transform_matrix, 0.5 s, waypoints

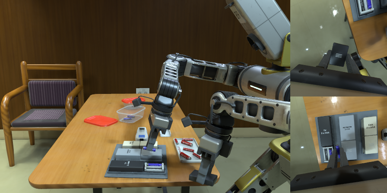R 483 17 72, 27 -5 -96, -5 -100 3, 9. L 358 207 64, 20 -4 -98, -61 -79 -9, 45. Base. Camera 593 825 438, -11 -97 -23, -99 12 0
right matrix: 0.960 -0.047 0.275 0.483 -0.036 -0.998 -0.045 0.017 0.276 0.034 -0.961 0.072; gripper: 0.009
left matrix: 0.770 -0.606 0.201 0.358 -0.611 -0.790 -0.042 0.207 0.184 -0.091 -0.979 0.064; gripper: 0.045
base: 0.000 0.000 0.000

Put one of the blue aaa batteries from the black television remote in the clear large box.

right matrix: 0.890 0.427 0.159 0.480 0.436 -0.899 -0.027 -0.183 0.131 0.094 -0.987 0.098; gripper: 0.006
left matrix: 0.770 -0.606 0.201 0.358 -0.611 -0.790 -0.041 0.207 0.183 -0.091 -0.979 0.064; gripper: 0.035
